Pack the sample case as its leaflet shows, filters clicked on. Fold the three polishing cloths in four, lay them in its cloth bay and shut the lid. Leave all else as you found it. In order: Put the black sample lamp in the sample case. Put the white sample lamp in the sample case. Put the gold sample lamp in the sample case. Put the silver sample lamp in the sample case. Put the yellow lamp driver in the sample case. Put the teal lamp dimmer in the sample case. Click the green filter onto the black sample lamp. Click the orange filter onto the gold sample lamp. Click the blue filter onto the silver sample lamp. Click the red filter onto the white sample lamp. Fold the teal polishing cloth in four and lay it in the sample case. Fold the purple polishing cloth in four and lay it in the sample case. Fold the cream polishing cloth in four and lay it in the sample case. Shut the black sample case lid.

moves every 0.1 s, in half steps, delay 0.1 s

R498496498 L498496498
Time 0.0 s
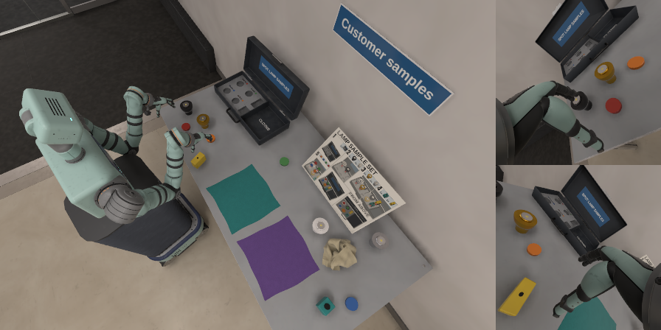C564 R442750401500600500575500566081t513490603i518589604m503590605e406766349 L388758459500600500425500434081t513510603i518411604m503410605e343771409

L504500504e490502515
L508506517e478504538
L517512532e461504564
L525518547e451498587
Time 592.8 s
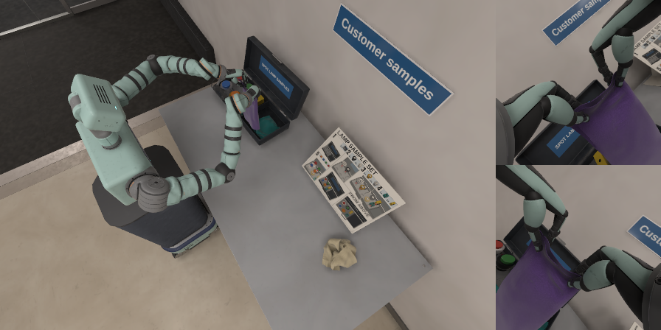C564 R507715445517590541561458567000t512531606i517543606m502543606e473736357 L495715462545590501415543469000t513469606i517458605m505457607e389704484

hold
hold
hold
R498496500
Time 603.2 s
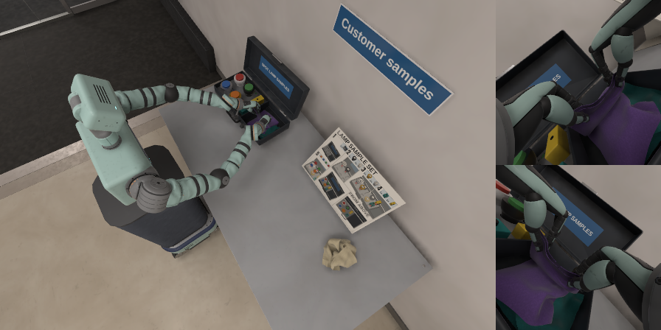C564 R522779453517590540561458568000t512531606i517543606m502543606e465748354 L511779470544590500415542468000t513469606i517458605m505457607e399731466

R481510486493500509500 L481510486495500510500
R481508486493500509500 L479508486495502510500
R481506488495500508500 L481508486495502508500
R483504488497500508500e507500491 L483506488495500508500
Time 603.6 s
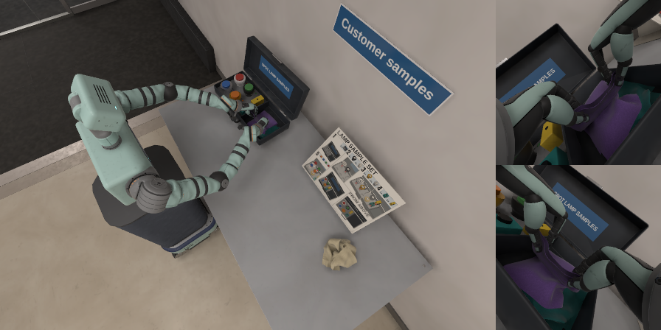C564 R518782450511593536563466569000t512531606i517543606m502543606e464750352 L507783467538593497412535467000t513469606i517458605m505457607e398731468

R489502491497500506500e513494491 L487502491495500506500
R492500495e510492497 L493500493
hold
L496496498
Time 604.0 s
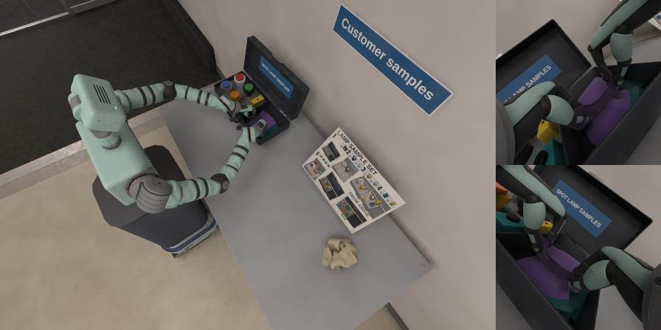C564 R516783449508593535564469570000t512531606i517543606m502543606e465750350 L505784466535594494411531466000t513469606i517458605m505457607e397731469

hold
hold
hold
R498500498498500500500 L498500498500500502500
R498502498498500502500 L498502498
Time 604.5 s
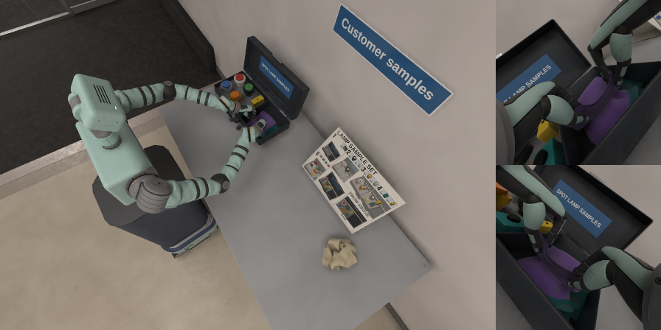C564 R516783449508594535564469570000t512531606i517543606m502543606e465750351 L505784466535594494411531466000t513469606i517458605m505457607e397730469

R498504498 L498504500498500502500
R498506498498500502500 L498506500
R498504498498500504500t502517494i500491496m501496497 L498504498500500504500t501484494i500509496m499505496
Rt501509497i500497498m501499499 L496500498500498504500t501491497i500503499m499501498
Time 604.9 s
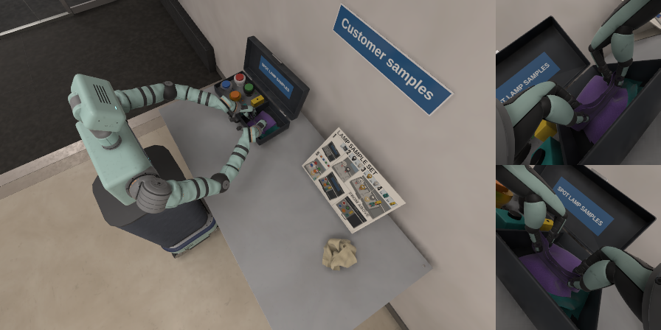C564 R516785449506594533565471570000t512531606i517543606m502543606e465749351 L505786466533594493411529466000t513469606i517458605m505457607e399730468

R496496496500500502500t500499499i500506500m501506500 Lt500502499i500493500m499494499
R494496495498500502500t500502499i499502500m501501500 L494496495498500502500t500497499i499497500m500499499
Rt500495499i500507499m501507499 Lt500503499i500492499m500494499
R494496497500500502500t500498500i500502500m500502500 L494496497t500501500i500496500m500498500
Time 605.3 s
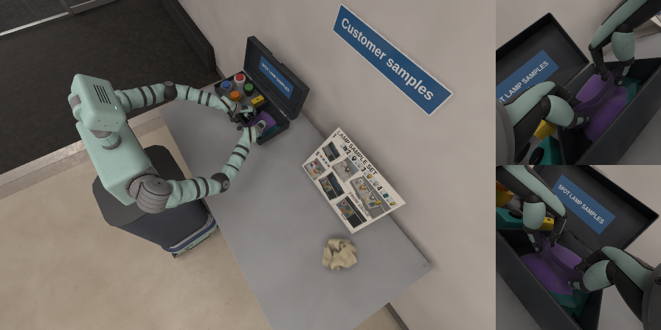C564 R516785448505595532565473571002t513532605i517547606m503547606e466749351 L504786466531595492410527465001t513468605i517455605m504454605e399730468

R494496497500500502500t500493500i500507500m500507500 L494498497498500502500t500507500i500492500m500493500
R496496496498500502500t500497500i500502500m500502500 L494498495498500504500t500503500i500497500m500497500
R496496496498500502500t500493500i500507500m500507500 Lt500507500i500493500m500493500
R496496498498500504500t500498500i500501500m500501500 L496494498500500502500t500502500i500499500m500498500
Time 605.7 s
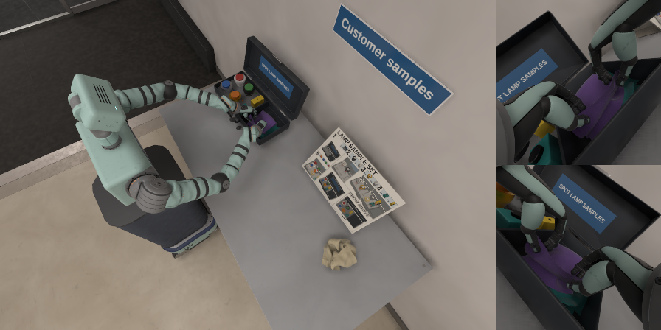C564 R515785448503595531566475571013t512527605i518552605m503552605e466749351 L504786465530595491410525465012t513473605i517448605m504448605e399729468

R494496497t500494500i500506500m500506500 L494494497498500504500t500507500i500494500m500493500
R494494497498500502500t500498500i500502500m500501500 L494494495t500502500i500498500m500498500
R494492495498500504500t500495500i500505500m500505500 L492494495498500504500t500505500i500495500m500495500
R492490495495500506500 L492492495495500506500
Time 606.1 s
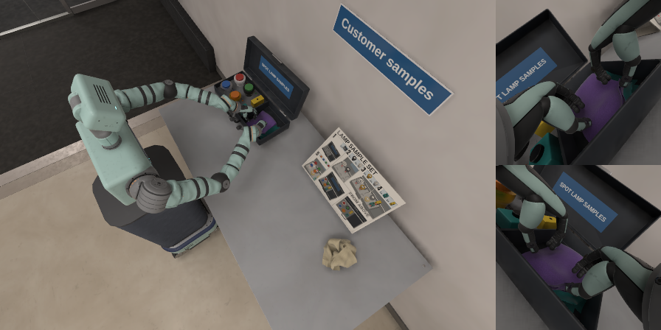C564 R515785448501596529566477571022t512522605i518557605m503557605e466749351 L503786465528596490409523464022t512478605i518443605m504443605e399728469

R492488495495500508500 L493488493495500508500
R492486495495500508500 L491486493495500508500
R493486493495500506500 L490486495495500506500
R493486493498500504500 L492486495498500504500
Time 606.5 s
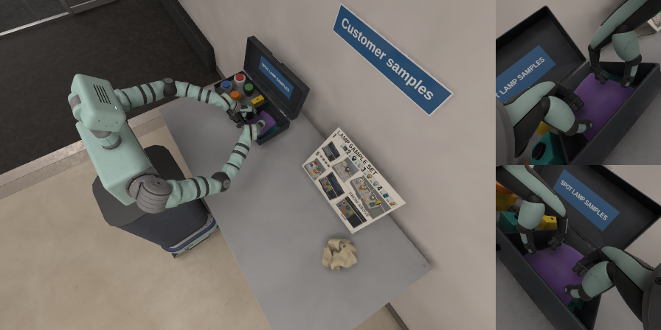C564 R513783447496597526567483572028t512519604i518560605m503560605e467748352 L502784464523596486408517464027t512480605i518441605m504440605e399726470

R492486495500500504500 L492486495498500504500
R494486495 L492486495
R494486495498500502500 L492486495
R494486495 L494486495500500502500
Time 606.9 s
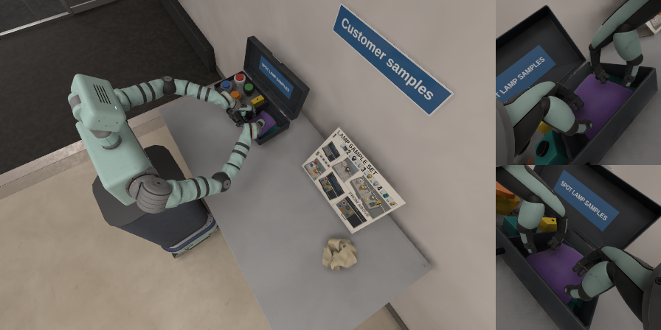C564 R512781446494597525568486572028t512519604i518560605m503560605e467748351 L501782463521597485408514463027t512481605i518441605m504440605e398724471

R494484495 L494486495
R494486495 L494484495
R494486497500500502500 L494486495
R496488498 L494488497498500502500
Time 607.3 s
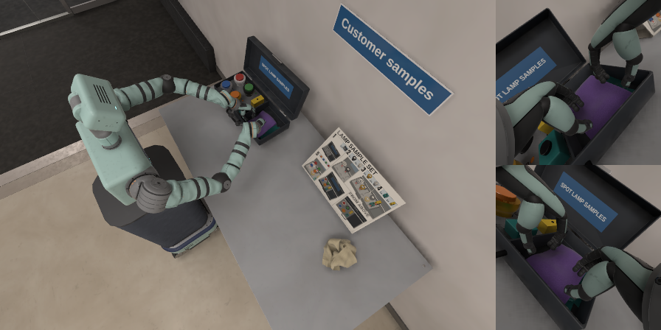C564 R511778445493597524568487572028t512519605i518560605m503560605e467748351 L500779463520597485408513463027t512481605i518441605m504440605e398723472

R496490498 L496490498
R496492498498500500500 L498492498
hold
L496496498
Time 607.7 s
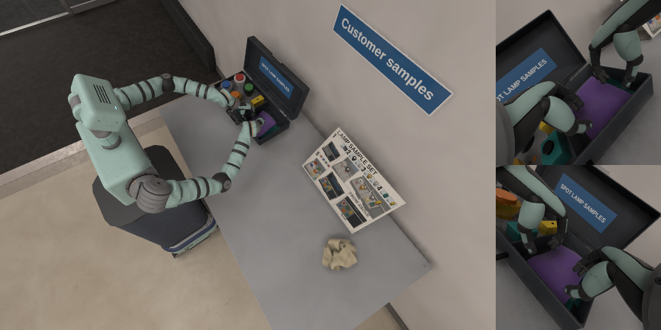C564 R511777445493597523568488572028t512519605i518560605m503560605e467747351 L500778462519597484408512463027t512481605i518441605m504440605e398722473

hold
hold
R496488496 L494488495
R495478491 L490476495
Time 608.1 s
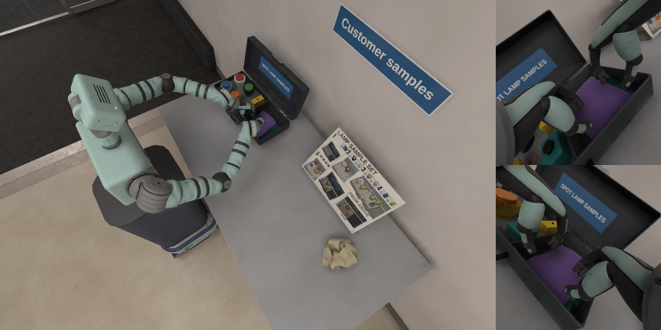C564 R511777445493597523568488572028t512519605i518560605m503560605e467747351 L499778462519597484408512463027t512481605i518441605m504440605e397722473

R489468487502500498500 L485464494502500498500
R486458482 L479454494502502496500e484476522
R484454478502498498500 L473452493
R482458476502498498500t500498500i500502500m500502500 L471454491500500498500t500502500i500498500m500498500
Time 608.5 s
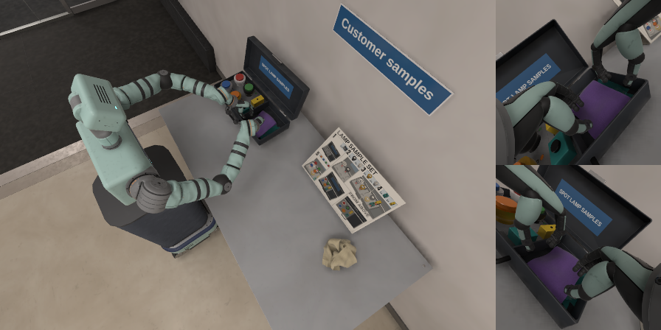C564 R509770442494597524568486572028t512519605i518560605m503560605e468749347 L496770461521597485408514464027t512481605i518441605m504440605e393717478

R483460474502500498500 L469458491502500498500t500503500
R481462472 L465462492t500502500i500498500
R481464468502500498500t501496500i500503500m500503500 L462462494502500498500t500504500i500497500m500497500
R482466464t501498500i500502500m500502500 L460464494t500502500m500498500
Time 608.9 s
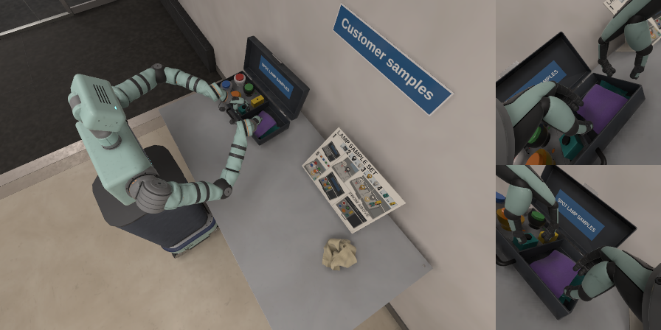C564 R505762436495596526567484572032t512518604i518561606m503562605e468751342 L489761460522597486408516464032t512483605i518439605m504438605e387714483

R480468462500500498500t500495500i500504500m500504500 L456466495500502498500t500505500i500496500m500496500
R478468457500500498500t500498500i500502500m500502500 L454468495500502498500t500502500i500498500m500498500
R479472455t500495500i500505500m500505500 L450472497t501505500i500495500m500495500
R479474455502500498500t500498500i500502500m500501500 L450474497500500498500t501502500i500498500m500498500
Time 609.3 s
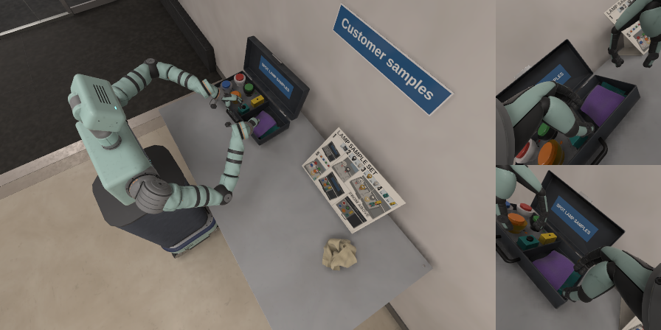C564 R501755428497596527567482572039t513514604i518565606m503565605e469753336 L480755459524596487408518465039t512486605i518435605m504435605e378710488

R481478456t500495500i500504500m500504500 L452480497t500505500i500495500m500496500
R482482460t500498500i500502500m500501500 L458484498502500500500t500502500i500498500m500498500
R487488470t500496500i500503500m500503500 L470488497502500500500t500503500i500497500m500497500
R492492483500498500500t500498500 L480492498
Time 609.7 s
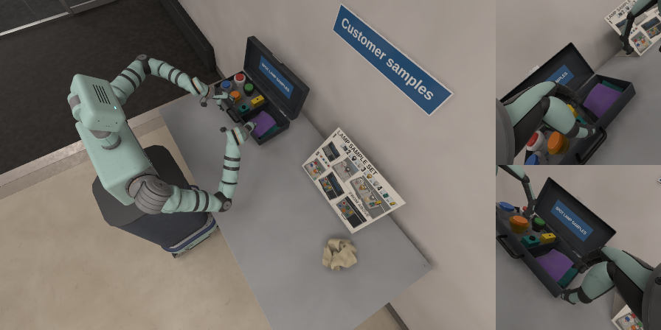C564 R497751419498596528567481572046t512510605i518569606m503569605e468755329 L470751459525596488409520465047t513490605i518431605m503431605e371708491

R497494492m500502500 L490496499
hold
hold
hold
